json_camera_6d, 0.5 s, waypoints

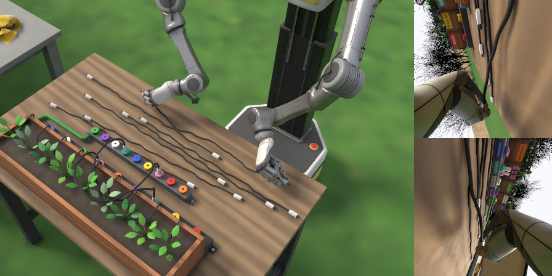R -245 -174 1813, -66 -20 73, -68 58 -45, 2, tips 17 38 134, 18 64 135, 7 48 68, -11 47 60. L 261 145 1560, 71 70 1, 61 -62 49, 2, tips 17 -38 134, 17 -64 135, 7 -48 68, -11 -46 60. Base. Camera 1340, 2 -64 -77
{"right": {"position": [-0.245, -0.174, 1.813], "rotation": [0.330, 0.790, 0.517, -0.679, 0.579, -0.451], "gripper": 0.002, "thumb": [0.017, 0.038, 0.134], "index": [0.018, 0.064, 0.135], "middle": [0.007, 0.048, 0.068], "ring": [-0.011, 0.047, 0.060]}, "left": {"position": [0.261, 0.145, 1.560], "rotation": [-0.352, 0.342, 0.871, 0.609, -0.623, 0.490], "gripper": 0.002, "thumb": [0.017, -0.038, 0.134], "index": [0.017, -0.064, 0.135], "middle": [0.007, -0.048, 0.068], "ring": [-0.011, -0.046, 0.060]}, "base": [0.000, 0.000, 0.000]}

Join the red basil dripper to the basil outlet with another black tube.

{"right": {"position": [-0.238, -0.195, 1.778], "rotation": [0.409, 0.834, 0.371, -0.725, 0.543, -0.423], "gripper": 0.000, "thumb": [0.014, 0.058, 0.126], "index": [0.021, 0.044, 0.127], "middle": [0.007, 0.048, 0.068], "ring": [-0.011, 0.047, 0.060]}, "left": {"position": [0.257, 0.118, 1.532], "rotation": [-0.495, 0.256, 0.831, 0.550, -0.648, 0.527], "gripper": 0.000, "thumb": [0.018, -0.056, 0.128], "index": [0.020, -0.045, 0.128], "middle": [0.007, -0.049, 0.068], "ring": [-0.011, -0.047, 0.060]}, "base": [0.000, 0.000, 0.000]}
